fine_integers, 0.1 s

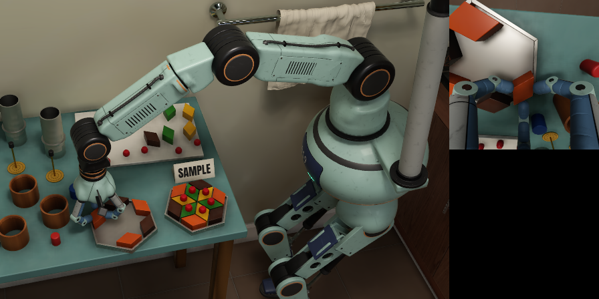R 630 114 24, 1 0 -100, 92 -39 1, 32, tips 0 -26 132, 20 12 132, -20 11 132. Base. Camera 638 1125 1248, -21 -68 -70, -97 22 8
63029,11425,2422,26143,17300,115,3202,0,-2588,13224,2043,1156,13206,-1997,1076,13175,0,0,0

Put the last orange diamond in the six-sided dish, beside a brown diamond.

63037,11424,2408,26146,17300,114,3099,0,-2589,13225,2044,1156,13208,-2049,1074,13179,9,0,0
